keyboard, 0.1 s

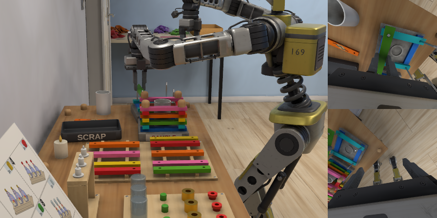R 109 266 1834, 0 100 0, 50 0 87, 110. L -90 396 1670, 0 100 0, 98 0 21, 21. Base. Camera 509, 0 28 96, 100 -1 0

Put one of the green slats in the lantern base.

L> f10 x21
